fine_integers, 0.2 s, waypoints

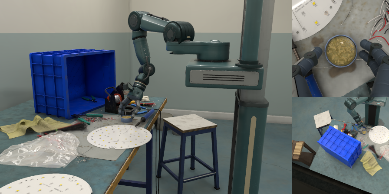R 423 18 35, 28 50 -82, 87 -49 1, 57, tips 0 -35 122, 10 36 123, -10 36 123. Camera 84 1137 397, 21 -95 -24, -98 -22 0
42304,1821,3535,-23578,-13875,-7537,5680,0,-3538,12208,967,3582,12329,-967,3582,12329

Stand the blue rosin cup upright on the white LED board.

42298,1748,2334,-23603,-13885,-7524,4677,0,-3057,12205,967,3049,12327,-967,3049,12327
